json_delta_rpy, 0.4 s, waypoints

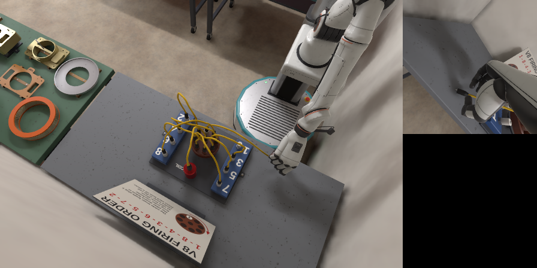R 604 56 42, 4 -24 -97, 99 17 0, 13, tips 24 43 155, 25 91 156, 9 62 105, -14 57 93, -30 55 85. Base. Camera 1030 -115 1129, -32 -17 -93, -46 89 -1

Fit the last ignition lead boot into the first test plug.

{"arm": {"position": {"x": 0.1, "y": -3.3, "z": -29.6}, "rotation": {"roll": -0.1, "pitch": 0.2, "yaw": -0.8}, "thumb": {"thumb_x": -0.1, "thumb_y": 0.1, "thumb_z": 0.0}, "index": {"index_x": -0.8, "index_y": -0.2, "index_z": -0.1}, "middle": {"middle_x": -0.8, "middle_y": 0.0, "middle_z": -0.4}, "ring": {"ring_x": 0.0, "ring_y": 0.2, "ring_z": -0.7}, "little": {"little_x": 0.4, "little_y": 0.0, "little_z": 0.0}}}
